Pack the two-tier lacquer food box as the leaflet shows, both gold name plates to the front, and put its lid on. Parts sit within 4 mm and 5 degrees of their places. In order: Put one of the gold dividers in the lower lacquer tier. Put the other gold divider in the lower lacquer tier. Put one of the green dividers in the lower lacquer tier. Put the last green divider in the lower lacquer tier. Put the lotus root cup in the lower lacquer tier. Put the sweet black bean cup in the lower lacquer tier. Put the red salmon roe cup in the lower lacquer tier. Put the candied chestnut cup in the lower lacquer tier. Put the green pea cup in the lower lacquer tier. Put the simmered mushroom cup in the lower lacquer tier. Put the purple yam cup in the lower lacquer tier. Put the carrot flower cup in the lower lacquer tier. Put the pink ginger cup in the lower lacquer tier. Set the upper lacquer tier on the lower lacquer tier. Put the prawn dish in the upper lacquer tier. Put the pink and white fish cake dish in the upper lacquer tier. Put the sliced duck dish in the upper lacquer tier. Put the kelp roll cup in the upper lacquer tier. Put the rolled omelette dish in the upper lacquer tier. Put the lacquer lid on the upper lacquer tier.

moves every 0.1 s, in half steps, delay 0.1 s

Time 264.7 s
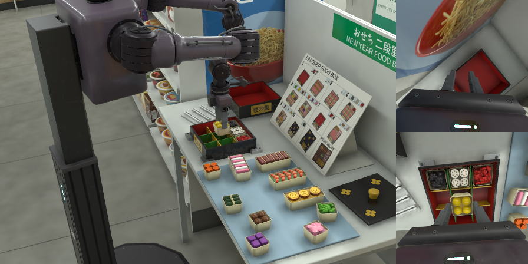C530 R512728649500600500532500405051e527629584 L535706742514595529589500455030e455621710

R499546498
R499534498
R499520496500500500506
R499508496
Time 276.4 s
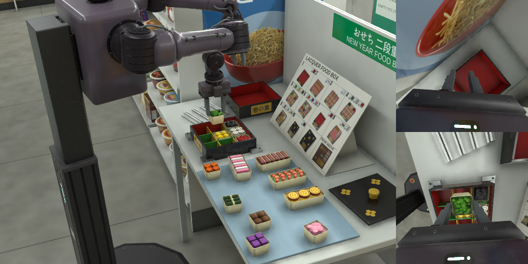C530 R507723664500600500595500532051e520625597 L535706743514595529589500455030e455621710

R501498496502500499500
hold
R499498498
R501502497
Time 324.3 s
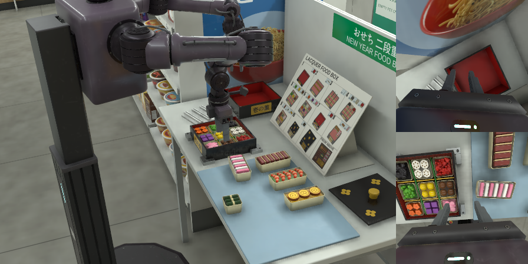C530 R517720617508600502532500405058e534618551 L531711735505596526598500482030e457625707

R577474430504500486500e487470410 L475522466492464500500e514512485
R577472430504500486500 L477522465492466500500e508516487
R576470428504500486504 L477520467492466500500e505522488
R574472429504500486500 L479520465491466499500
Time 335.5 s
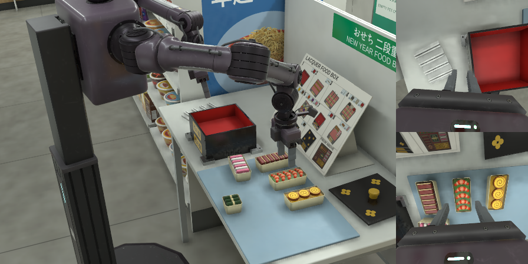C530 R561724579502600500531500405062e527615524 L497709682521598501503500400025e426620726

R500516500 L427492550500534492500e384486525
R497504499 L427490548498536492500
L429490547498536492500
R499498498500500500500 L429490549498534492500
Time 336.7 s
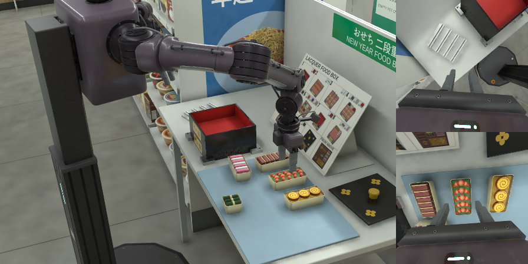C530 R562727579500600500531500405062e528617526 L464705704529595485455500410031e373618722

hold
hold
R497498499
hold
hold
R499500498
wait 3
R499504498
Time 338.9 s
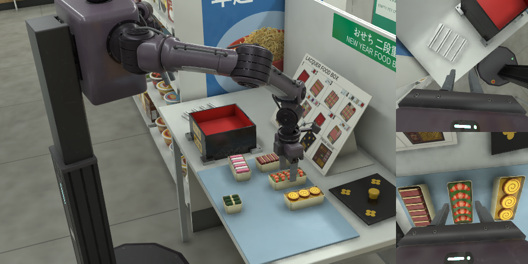C530 R562736579500600500531500405062e530621530 L464705704529595485456500410031e373617722

R497502499
hold
R499498498500500500497
R499498498500500500496
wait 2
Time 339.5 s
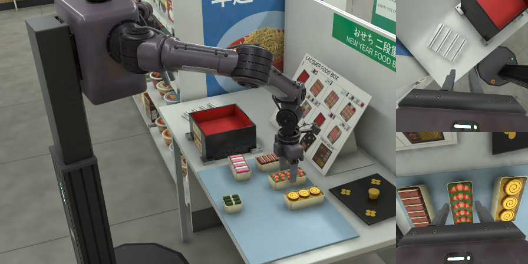C530 R562737579500600500531500405062e530621530 L464705704529595485456500410031e373617722

hold
R497498499502500499497
hold
R499498498500500500497
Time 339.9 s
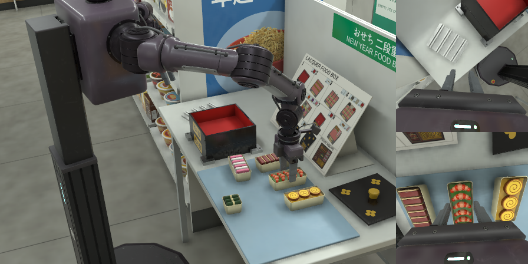C530 R562737579500600500530500405055e529621530 L464705704529595485456500410031e373617722

hold
hold
hold
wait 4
R498476501
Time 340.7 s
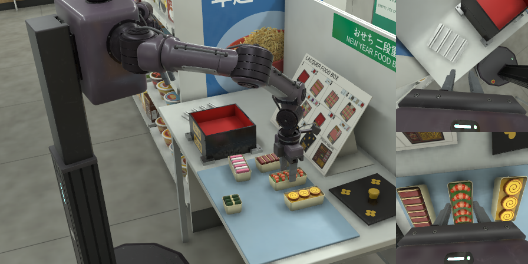C530 R562737579500600500531500405053e530621530 L464705704529595485456500410031e373617722

R498450501
R493430504499504498500
R486420509500512500500
R472432523500522500500
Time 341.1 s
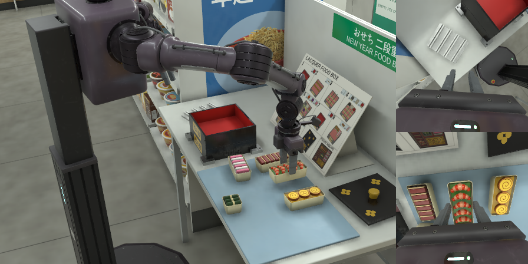C530 R561725580500600500528500404053e528615525 L464705704529595485456500410031e373617722

R459452536500530500500
R451466545500534500500
R449474551500536500500e510492526
R450478553500534500500
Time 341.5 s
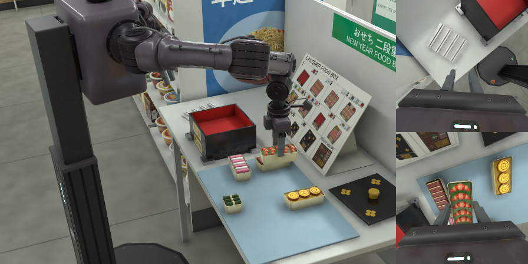C530 R552715588500600500505500400053e528613527 L464705704529595485456500410031e373617722

R451478553500534500500
R452478555501536502500
R455478556501536502500
R458480559500534500500
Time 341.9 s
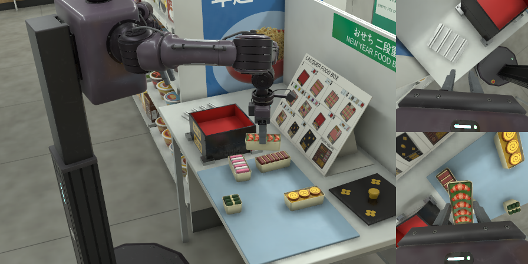C530 R542711600500600500478500402053e531613534 L464705704529595485456500410031e373617722

R460482561500534500500
R463484564500536500500e513496561
R466488565500536500500e511488568
R469492568500534500500e506478580
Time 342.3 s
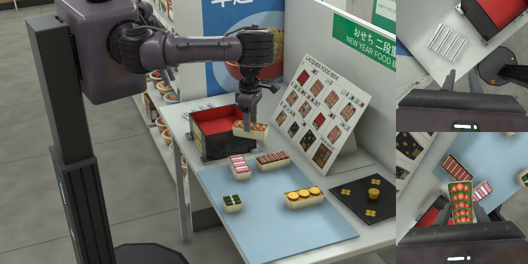C530 R533707615500600500453500412053e534612548 L464706704529595485456500410031e373617722

R473496569500534500500e502476581
R475498568500534500500e498490576
R480498569502536499500e495502571
R481498569502536499500e490506574
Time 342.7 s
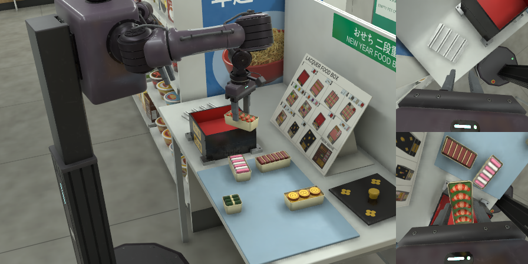C530 R528707631500600499431500427053e533609565 L464706704529595485456500410031e373618722

R484496570500534500500e486496576
R488496571500534500500e483498572
R493498571502534499500e480508569
R495500571502534499500e477514568
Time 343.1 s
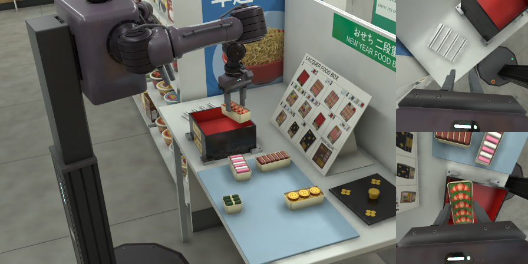C530 R525707647500600499414500449053e529610581 L464706704529595485456500410031e373618722

R495502564500530500500e471508570
R496510547500522500500e474502556
R499516530502512499500e480506538
R500510513
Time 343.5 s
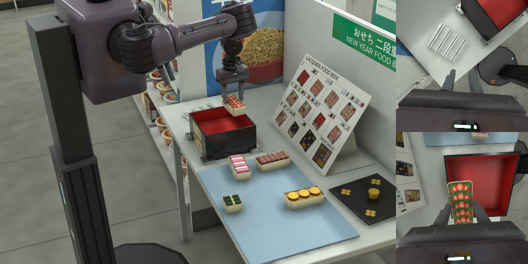C530 R524709660500600499406500467053e524611592 L464706704529595485456500410031e373618722

hold
hold
hold
hold
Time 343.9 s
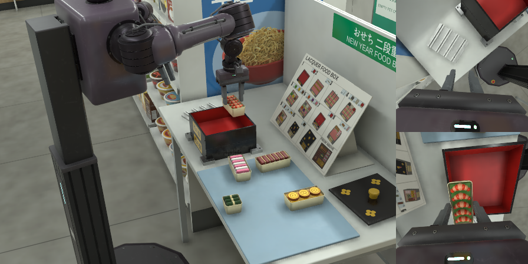C530 R524710661500600500405500468053e524611593 L464705704529595485456500410031e373618722

hold
hold
R501498496
hold
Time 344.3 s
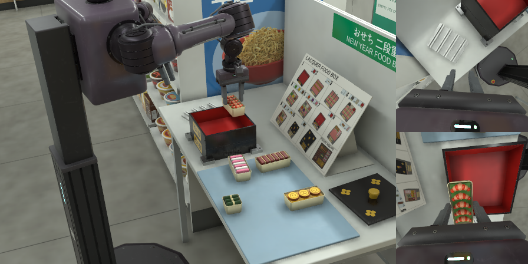C530 R524710661500600500405500468053e524611593 L464706704529595485456500410031e373618722

hold
hold
R499502496500502500500
R496508495
R496516495
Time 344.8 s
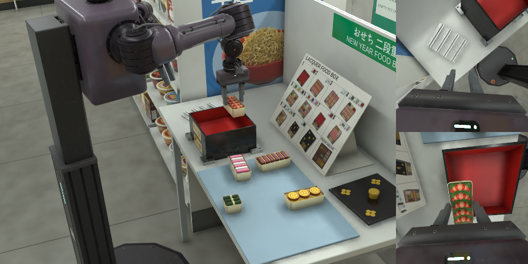C530 R524711661500600500405500468053e524612593 L464706704529595485456500410031e373618722

R499524496
R499530498
R499530498
R499522498
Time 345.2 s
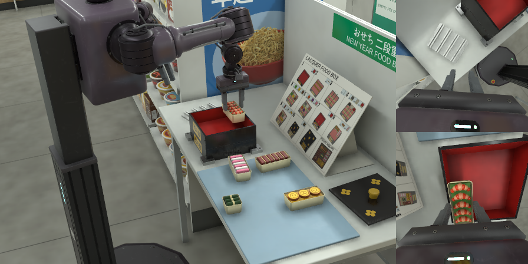C530 R524718661500600500405500469053e523616594 L464706704529595485456500410031e373618722

R497514497500500500507
R499506496
R499500496
hold
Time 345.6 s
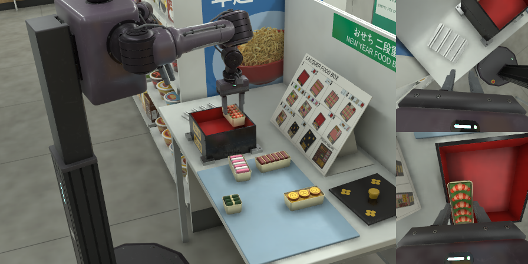C530 R524720661500600500405500468056e523618594 L464705704529595485456500410031e373618722

hold
hold
hold
hold
R500478492
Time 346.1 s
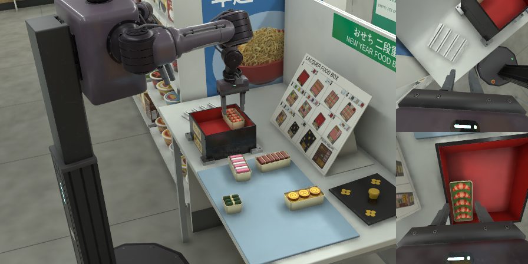C530 R524720661500600500405500469060e523618594 L464706704529595485456500410031e373618722

R499458484
R499458456500502500500
R498470425500504500500e529472437
R501484408500504500500
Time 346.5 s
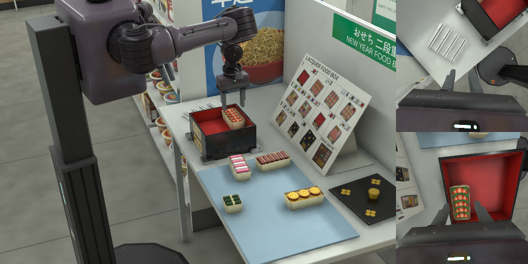C530 R524712652500600500405500470060e528612584 L464706704529595485456500410031e373618722

R500494399500504500500
R498498400500504500500
R499500402500504500503
R499500402501504502500
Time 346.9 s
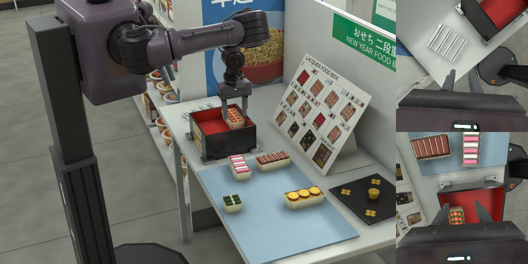C530 R524711630501600500404501473060e533610564 L464705704529595485456500410031e373618722

R499504402501504502500e502494413
R499520404498504501500
R499536410498504501500
R499550423500504500500
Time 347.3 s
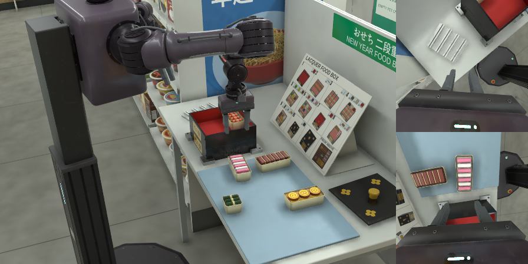C530 R524716610500600500403500476060e533611545 L464705704529595485456500410031e373618722

R500556433500504500500
R499546448
R499532465500502500500
R498516482
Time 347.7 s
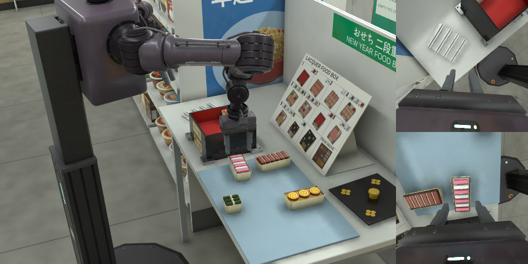C530 R524726598500600500402500478063e532616536 L464705704529595485456500410031e373618722

hold
hold
R499498498
hold
R499502498
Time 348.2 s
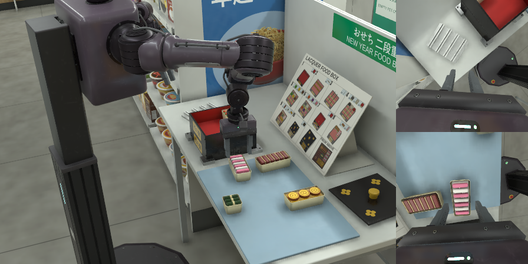C530 R524727597500600500402500478063e531616536 L464705704529595485456500410031e373618722

R499510498e503500510
R500514500500502500500e503506510
R500514500e502512506
R500514500e501516502
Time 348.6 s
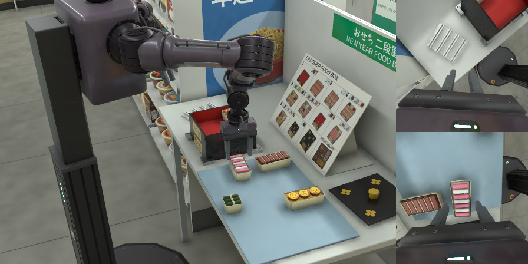C530 R525729598500600500402500479063e532618537 L464706704529595485456500410031e373618722

R499514498500502500500e501512504
R499514498
R502514499501502497500
R499514498
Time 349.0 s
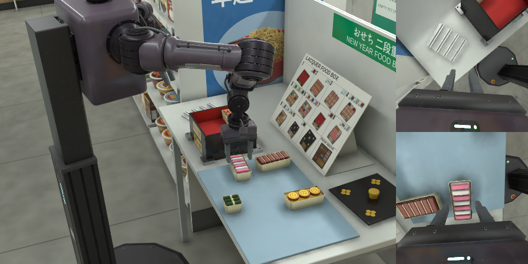C530 R525733598500600500402500481063e532620538 L464705704529595485456500410031e373618722

R499514496
R499514498
R499514498
R499510498
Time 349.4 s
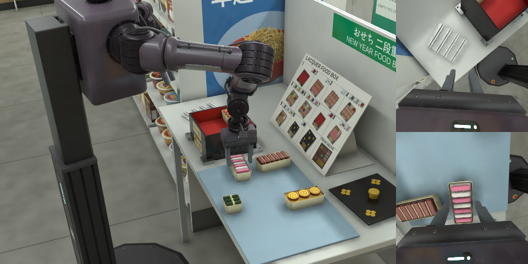C530 R525736598500600500402500481063e532622538 L464705704529595485456500410031e373618722

R497504499
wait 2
R499500498500500500497
R499500498500500500496
hold
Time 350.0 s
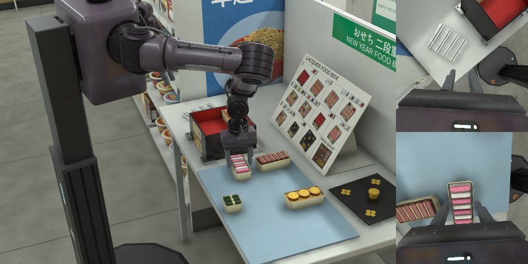C530 R525737598500600500402500481063e532622539 L464705704529595485456500410031e373618722

hold
R499498498500500500497
hold
R499498498500500500497
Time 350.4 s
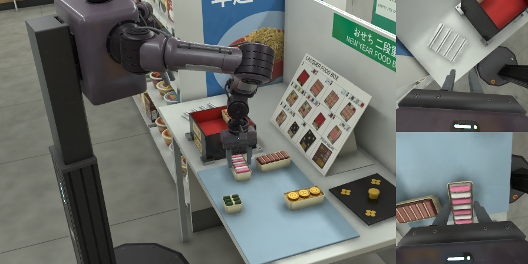C530 R525737598500600500402500481056e532622539 L464705704529595485456500410031e373618722

hold
hold
R499500498500500500497
hold
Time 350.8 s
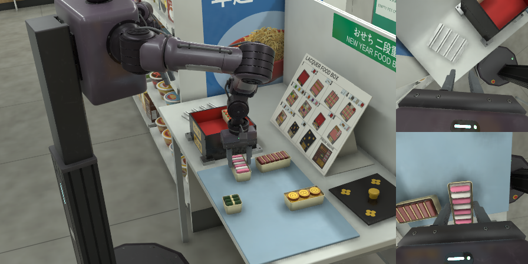C530 R525737598500600500402500481052e532622539 L464705704529595485456500410031e373618722

hold
hold
R497500499500500500497
R497500499500500500496
R499500498500500500509
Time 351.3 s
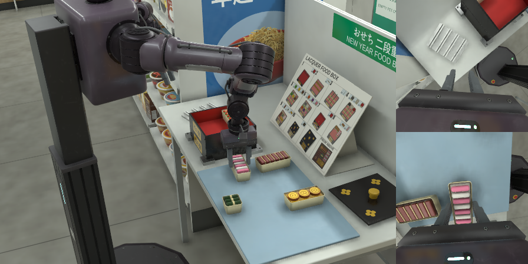C530 R525737598500600500402500481048e532622539 L464705704529595485456500410031e373618722

R499500498500500500497
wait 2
R499500498500500500496
R499498498500500500509
R499498496500500500497
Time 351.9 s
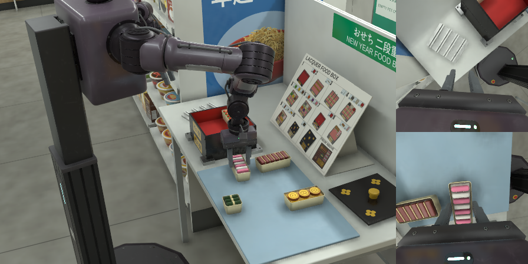C530 R525737598500600500402500481047e532622539 L464705704529595485456500410031e373618722

hold
hold
hold
hold
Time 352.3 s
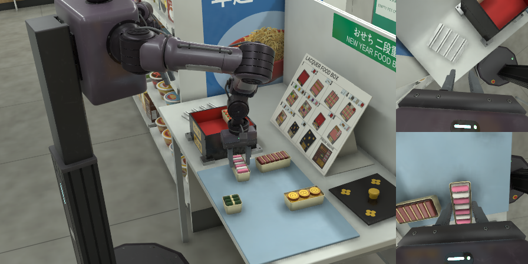C530 R525737598500600500402500481048e532622539 L464705704529595485456500410031e373618722

hold
hold
hold
hold
hold
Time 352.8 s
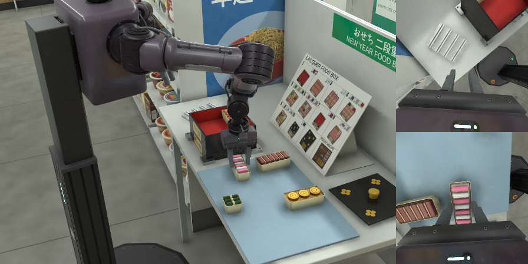C530 R525737598500600500402500481046e532622539 L464705704529595485456500410031e373618722

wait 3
R497486499
R497474499
R500480500
hold
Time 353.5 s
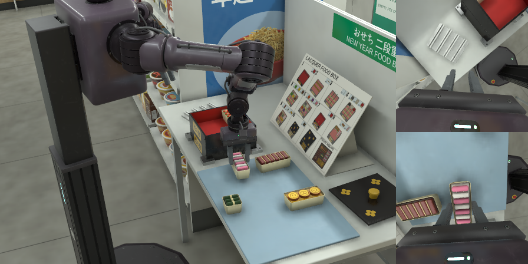C530 R525733598500600500402500481046e532621538 L464705704529595485456500410031e373618722

hold
R499498498
hold
R497486499
R497464499
R499448498502496499500
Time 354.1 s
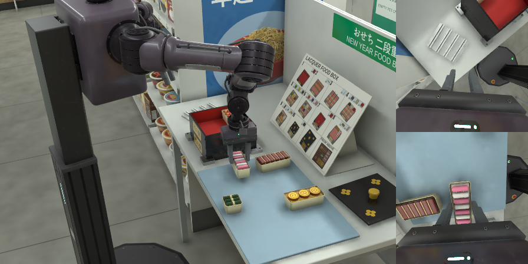C530 R525731598500600500402500481046e532619537 L464705704529595485456500410031e373618722

R499444498500488500500e497470490
R499446498500478500500e498468494
R500454500500468500500e498468492
R499460498500464500500
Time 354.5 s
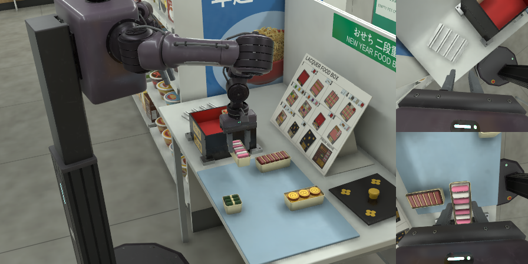C530 R525719598500600500405500469046e531612534 L464705704529595485456500410031e373617722

R498460501500462500500
R497460503500462500500
R499462511500464500500
R500468519500464500500
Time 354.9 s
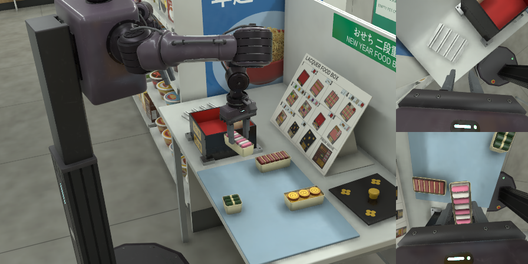C530 R525711599500600500418500442046e530608533 L464705704529595485456500410031e373617722

R499478530500464500500
R498488534500464500500
R499494536500464500500e508488546
R497496539500462500500e508488546
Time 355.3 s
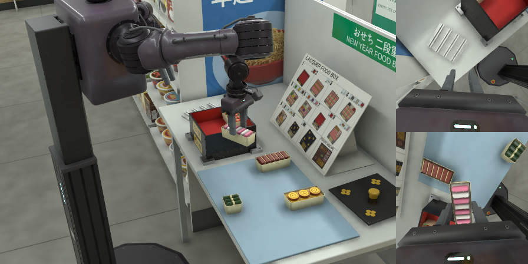C530 R525707606500600500438500422046e532605541 L464706704529595485456500410031e373618722

R497498539500462500500e507492548
R497498537500464500500
R499498536502464499500
R499498536502464499500
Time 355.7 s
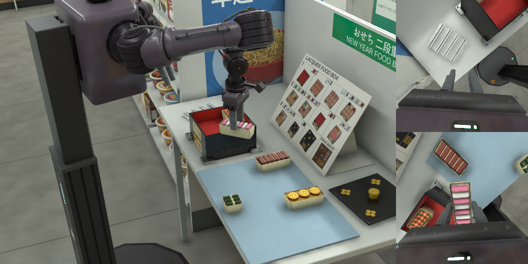C530 R524707615500600500463500407046e533604551 L464705704529595485456500410031e373617722

R499498536500464500500
R499498538500464500500
R497498539502464499500
R497498537502464499500
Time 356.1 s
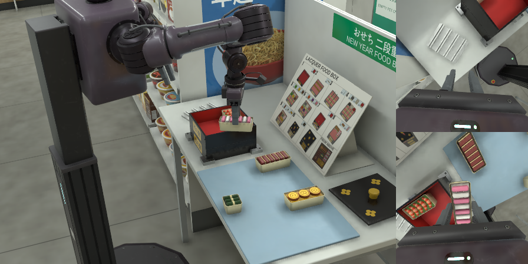C530 R524707624500600500490500400046e533603560 L464706704529595485456500410031e373617722

R498498534500462500500
R498500534500462500500e493488544
R499502536502464499500
R499506532502472499500
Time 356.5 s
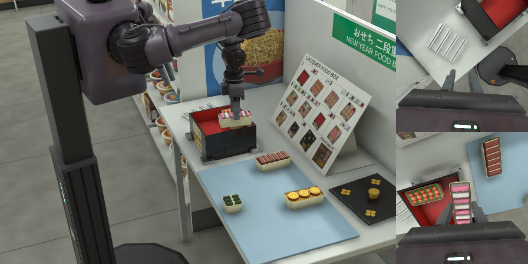C530 R524707632500600500519500402046e531601569 L464705704529595485456500410031e373617722

R499514523500482500500
R500512515500490500500
R499504504
hold
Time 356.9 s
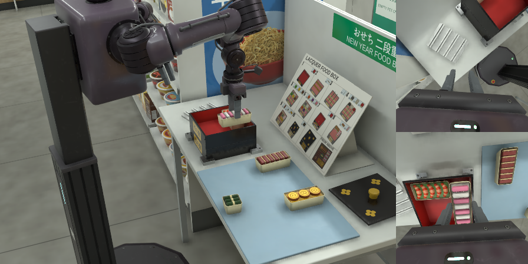C530 R524710637500600500532500405046e531602573 L464706704529595485456500410031e373617722

hold
hold
R499502498
R499508498
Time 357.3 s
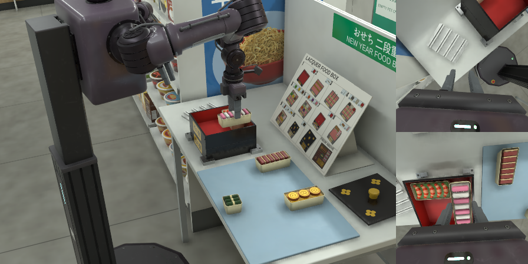C530 R524710637500600500532500405046e531603573 L464705704529595485456500410031e373617722

R499516498
R499524498
R499530496
R499530496
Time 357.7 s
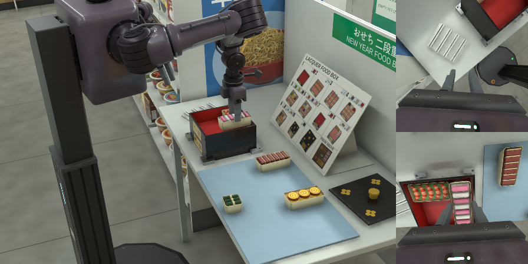C530 R524715638500600500532500405046e531606575 L464705704529595485456500410031e373617722

R501522497
R499514498500500500514
R499506498
hold
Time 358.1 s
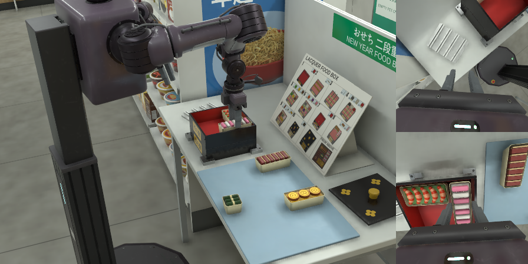C530 R524720638500600500531500405046e531609576 L464705704529595485456500410031e373617722

hold
hold
hold
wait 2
R500478494
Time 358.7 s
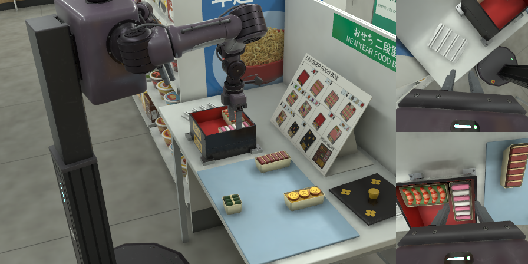C530 R524720638500600500531500405060e531609576 L464706704529595485456500410031e373617722

R508458485
R529458464
R549472441
R561488427500500500500e506480437
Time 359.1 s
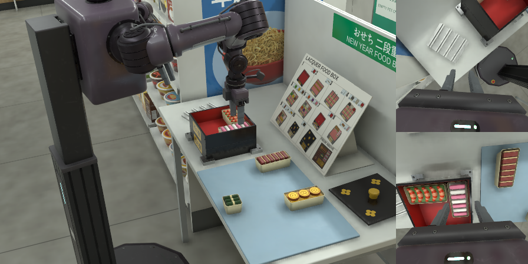C530 R529712632500600500531500405060e532603567 L464706704529594485456500410031e373617722

R566502421500500500503
R563520426e506516444
R558536432e506534446
R553550435e505546455
